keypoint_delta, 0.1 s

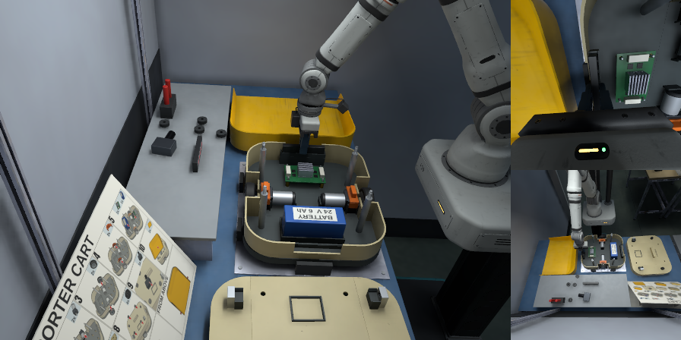R 175 688 958, 0 100 0, 0 0 -100, 12. Base. Camera 769, 4 63 78, 100 -6 0

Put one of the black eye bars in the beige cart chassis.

R500503500500500488500500512
